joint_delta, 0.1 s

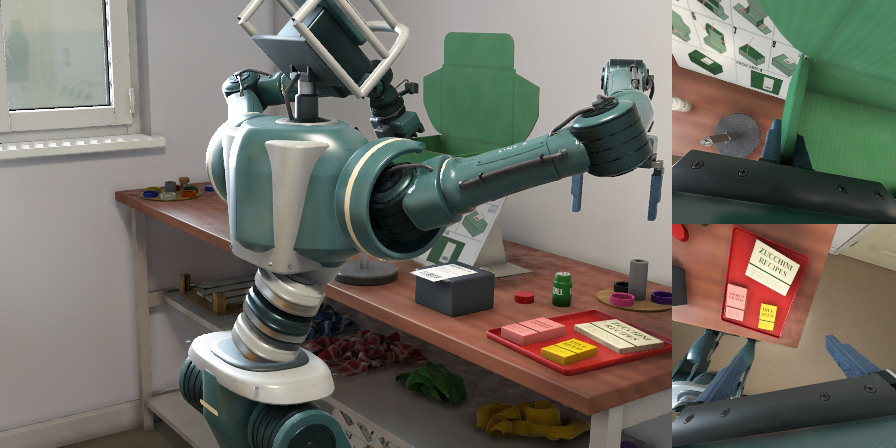R joints 131 58 -112 101 113 -100 13, 425 -307 272, -1 1 -100, 45 -89 -1, 110. L joints 127 61 -103 124 89 -82 62, 446 232 272, 51 -1 -86, -2 -100 1, 9. Torso joints 395. Base. Camera -780 -1273 577, 55 81 -22, 83 -56 1

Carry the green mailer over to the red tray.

R501500500501500500501500 L500502501501501501500491 B499492499
